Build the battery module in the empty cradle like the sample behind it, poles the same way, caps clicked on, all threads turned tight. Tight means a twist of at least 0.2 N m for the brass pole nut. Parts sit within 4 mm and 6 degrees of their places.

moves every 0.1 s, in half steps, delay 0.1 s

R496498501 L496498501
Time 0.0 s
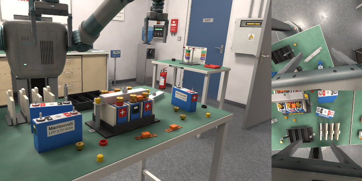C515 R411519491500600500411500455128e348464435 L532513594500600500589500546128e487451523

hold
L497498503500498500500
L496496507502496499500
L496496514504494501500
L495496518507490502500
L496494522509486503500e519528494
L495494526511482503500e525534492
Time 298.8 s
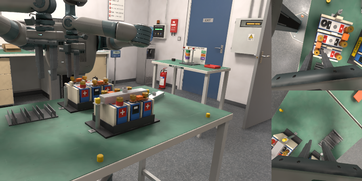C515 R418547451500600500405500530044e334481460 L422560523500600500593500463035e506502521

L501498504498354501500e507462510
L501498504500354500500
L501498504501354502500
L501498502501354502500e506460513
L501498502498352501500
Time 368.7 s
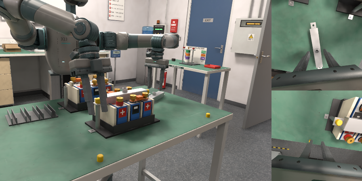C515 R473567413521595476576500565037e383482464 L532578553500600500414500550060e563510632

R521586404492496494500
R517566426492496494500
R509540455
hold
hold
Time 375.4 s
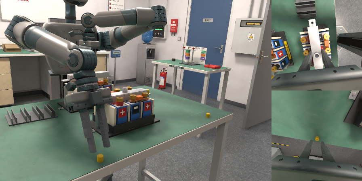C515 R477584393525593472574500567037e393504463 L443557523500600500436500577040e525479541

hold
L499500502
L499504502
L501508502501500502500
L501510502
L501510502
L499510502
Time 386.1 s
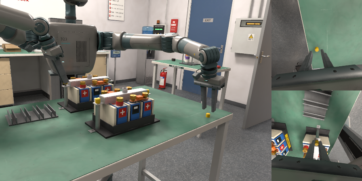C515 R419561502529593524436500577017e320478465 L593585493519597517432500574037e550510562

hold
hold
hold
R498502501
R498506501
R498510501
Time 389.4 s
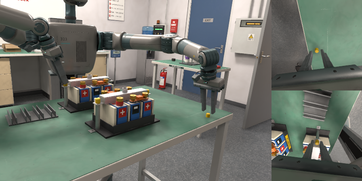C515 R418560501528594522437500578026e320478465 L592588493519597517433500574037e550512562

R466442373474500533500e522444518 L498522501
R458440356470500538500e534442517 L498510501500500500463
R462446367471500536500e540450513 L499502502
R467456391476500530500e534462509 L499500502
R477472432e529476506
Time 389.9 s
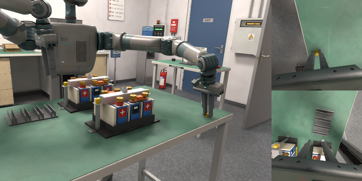C515 R411549475506600505437499578050e323468468 L592592493519597517433500574018e549514561

R488486466490500509500e515488502
hold
R498498499
hold
hold
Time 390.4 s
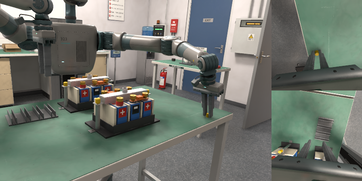C515 R409546469500600500437500578050e326464469 L592592493519597517433500574018e550514561

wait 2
L487484506
L470470511
L436456524
L401452540
L371452552499502502500
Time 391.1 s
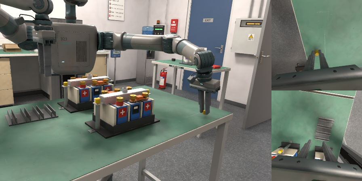C515 R410546469500600500437500578050e325464469 L587588495520596517433501574018e552512565

L357456560e526462565
L351458560e518464551
L349458560e511470536
L349458560502500501500
L350456562
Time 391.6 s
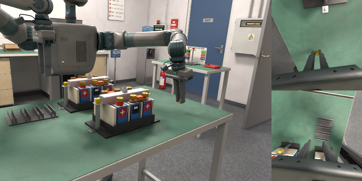C515 R409546469500600500437500578050e325465470 L557580507520597516434501575018e557504579

L350458562502502501500
L350458562
L349458560e492472486
L349458560e486466475
L349458560
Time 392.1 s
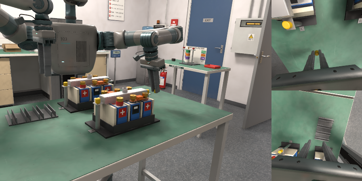C515 R409546469500600500437500578050e326465469 L527571519520597516435501576018e558499582

L349458560502502501500
L349458560
L349458560e458454429
L349460560501500504500e448448424
L351462560
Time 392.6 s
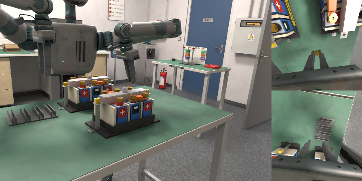C515 R409546469500600500437500578050e326465469 L496563532521597516436501577018e552491572

L357468558
L371476552501502502500
L401494540
L435508526
L465510515
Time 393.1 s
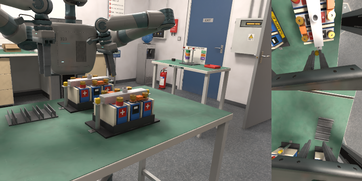C515 R409546469500600500437500578050e326465469 L470558542521597515436501577018e538480555

hold
hold
L499500502
hold
hold
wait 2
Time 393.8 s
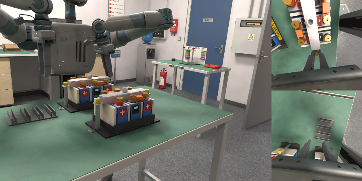C515 R409546469500600500437500578050e326465469 L467560543520597516436500577018e535481551

L503500503
L504500505
hold
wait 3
L499500502502500499500
L501504502
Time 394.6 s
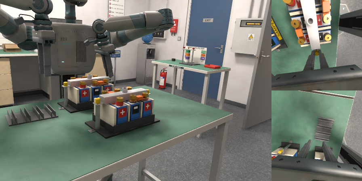C515 R409546469500600500437500578050e326465469 L468560543520597516436500577018e536481551

L501510502503500497500
L501512502
L499512502
L499512502500500500500
L499510502
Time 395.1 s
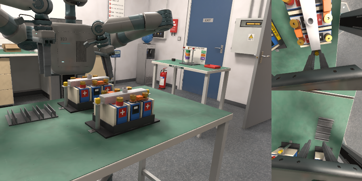C515 R409546469500600500437500578050e326465469 L468562543521596518436500577018e535482550

hold
L501502502
hold
hold
L501502502
L501506502
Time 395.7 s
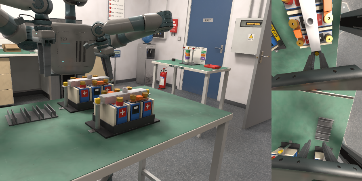C515 R409546469500600500437500578050e326465469 L468563543521596518436500577018e535483549

L501510502
L501512502e499504498
L501514502
L501518502
L501522502
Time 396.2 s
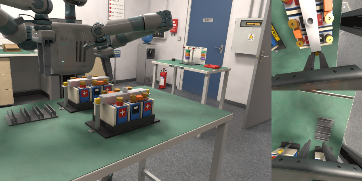C515 R409546469500600500437500578050e326465469 L468564543521596518436500577018e535483549

L501524502
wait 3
L501516502
L501510502
L501504502
L501502502
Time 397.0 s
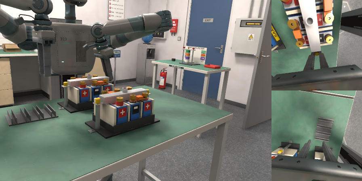C515 R409547469500600500437500578050e326465469 L468564543522596518436500577018e534483549

L501498502
L501496502
hold
hold
L501498502
hold
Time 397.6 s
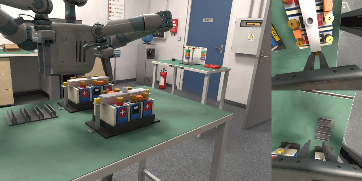C515 R409546469500600500437500578050e325465469 L468564543521596518436500577018e535483549

hold
hold
L501498502500500500510
L501498502500500500509
hold
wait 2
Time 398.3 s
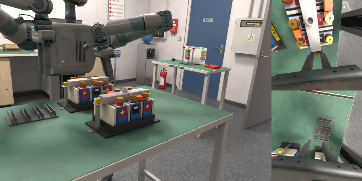C515 R409546469500600500437500578050e326465469 L468564543521596518436500577027e535483549

hold
L501480504
L507460502499500502500
L531448499495500506500
L559450495491500511523
L590454494486500517500
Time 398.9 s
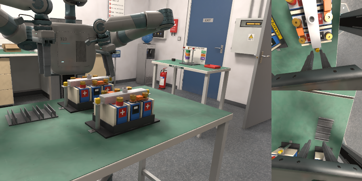C515 R409546468500600500437500578050e326465469 L470558543519597516436500577027e537481553

L612454491483500520500
L624454489481500520500e595540682
L624456489481500520500e574544676
L606462491484500517500e553538647
L582470494487500512500
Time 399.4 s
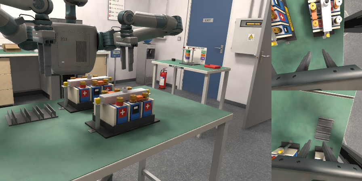C515 R410546469500600500437500578050e325465469 L494549540504600504436499577050e556486586

L549482496492500507500
L522490497
hold
hold
hold
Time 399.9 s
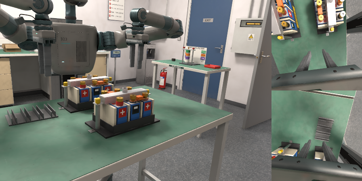C515 R409546469500600500437500578050e326465469 L502546539499600500436500577050e560491601

hold
hold
hold
L496498501
hold
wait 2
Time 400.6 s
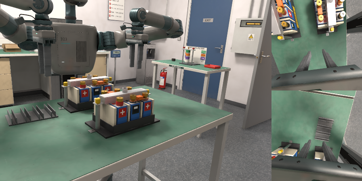C515 R409546469500600500437500578050e326465469 L502546539500600500436500577050e560491600

hold
hold
hold
hold
hold
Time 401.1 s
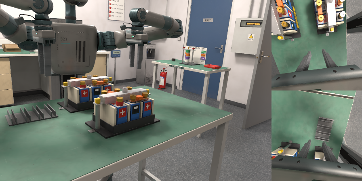C515 R409546469500600500437500578050e326465469 L502546539500600500436500577050e560491600

hold
hold
hold
hold
hold
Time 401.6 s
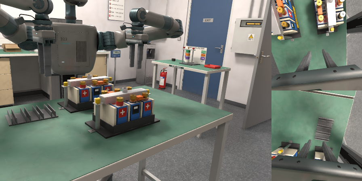C515 R409546469500600500437500578050e326465469 L502546539500600500436500577050e560491600

done
